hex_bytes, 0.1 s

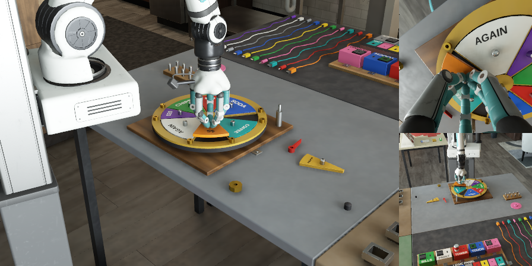R 14 651 1201, 0 100 -9, 62 7 78, 7, tips 0 -12 146, 12 -4 146, 7 9 146, -6 9 146, -11 -4 146. Base. Camera 725, -1 50 87, 100 2 0

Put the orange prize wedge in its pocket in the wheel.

7FE80481E7FF7F481EFFF800800800800800800800800800800800800800800800800800800
